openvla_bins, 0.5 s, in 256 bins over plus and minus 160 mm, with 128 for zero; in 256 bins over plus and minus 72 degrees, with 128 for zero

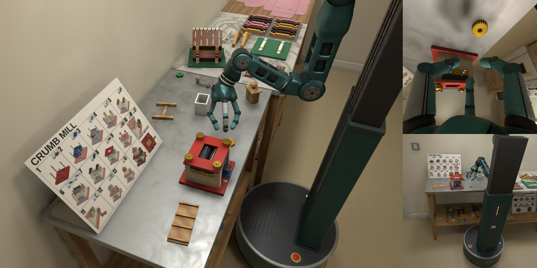R 85 -27 1092, 5 98 17, 86 5 -51, 47, tips 0 -32 153, 27 16 152, -28 16 152. Base. Camera 1700, 0 -72 -69

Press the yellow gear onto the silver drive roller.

148 146 153 118 124 129 81 128 128 128 128 128 128 128 128 128 128 128 128
